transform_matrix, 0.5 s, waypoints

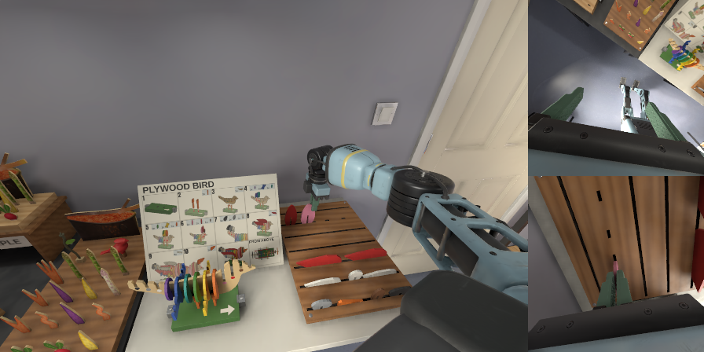R 589 -497 81, 0 0 -100, -94 33 0, 5. L 344 304 460, 0 0 -100, 0 -100 0, 110. Base. Head -28 32. Camera 143 -43 599, 74 -40 -53, -48 -88 0
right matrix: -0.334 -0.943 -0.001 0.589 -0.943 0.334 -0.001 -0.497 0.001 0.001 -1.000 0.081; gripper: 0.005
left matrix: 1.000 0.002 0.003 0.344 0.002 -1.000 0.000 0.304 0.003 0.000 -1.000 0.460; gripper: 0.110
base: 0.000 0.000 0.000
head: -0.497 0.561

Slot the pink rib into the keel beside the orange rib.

right matrix: -0.064 -0.998 -0.004 0.550 -0.998 0.064 -0.001 -0.437 0.001 0.004 -1.000 0.214; gripper: 0.000
